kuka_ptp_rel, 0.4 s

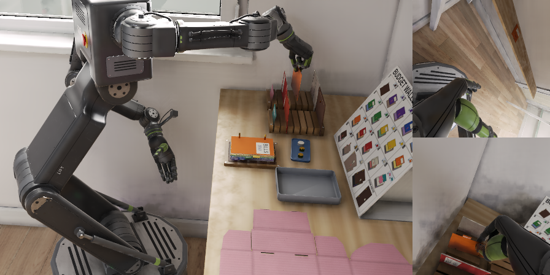R joints 88 10 -98 61 -125 72 -84, 670 -55 926, 9 15 -98, 84 -54 -1, 0, tips 15 41 124, 17 52 125, 7 44 68, -10 40 61, -21 39 55. L joints -19 8 -19 81 67 -59 33, 176 -23 607, -40 -91 -8, -52 16 84, 96, tips 15 12 123, 21 -106 124, 4 -106 125, -13 -107 122, -28 -104 102. Torso joints 410. Base. Camera -338 -1427 1616, 37 78 -51, 91 -41 3

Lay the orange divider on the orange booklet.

R: PTP_REL {A1 6.18, A2 4.62, A3 3.58, A4 6.61, A5 6.43, A6 9.00, A7 0.33}
R: SET_middle({middle_x 0.0, middle_y 0.1, middle_z -3.6})
R: SET_ring({ring_x 0.2, ring_y 0.8, ring_z -3.4})
R: SET_little({little_x -0.8, little_y 1.0, little_z -2.7})
